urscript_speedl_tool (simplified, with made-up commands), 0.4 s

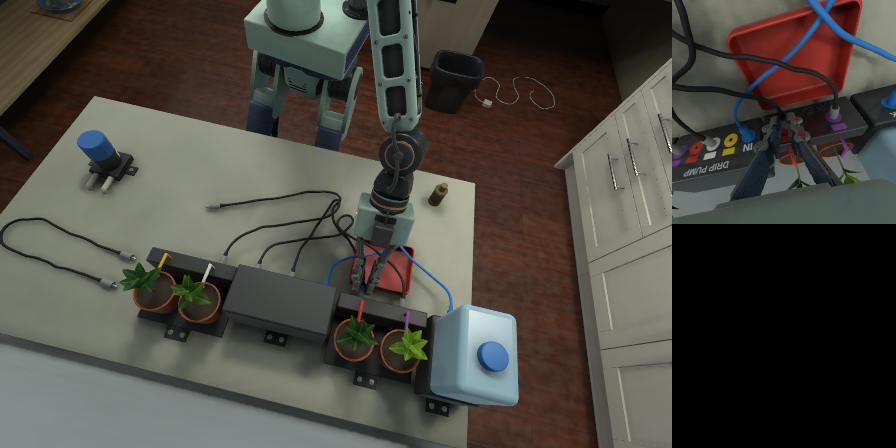R 109 643 197, -11 86 -50, 98 1 -20, 12. Base. Camera 703, 7 89 45, 100 -8 0

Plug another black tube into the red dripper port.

speedl(in_tool([-0.047, -0.006, 0.023, -0.02, -0.07, 0.01]), a=5)
rq_move(255)
set_base([-0.001, 0.000, 0.002])
